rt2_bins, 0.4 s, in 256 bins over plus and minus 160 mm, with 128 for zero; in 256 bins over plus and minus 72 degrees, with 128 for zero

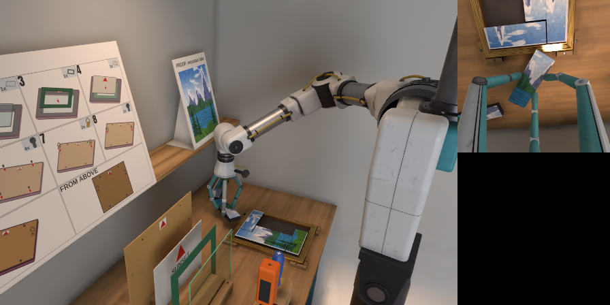R 582 -277 60, 0 0 -100, 44 90 0, 50, tips 0 -36 199, 25 16 199, -23 16 199. Base. Camera -25 639 775, 50 -77 -40, -83 -56 3

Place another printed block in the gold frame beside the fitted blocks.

0 89 110 130 128 128 59 207 128 128 128 123 131 127 133 129 127 128 128 128
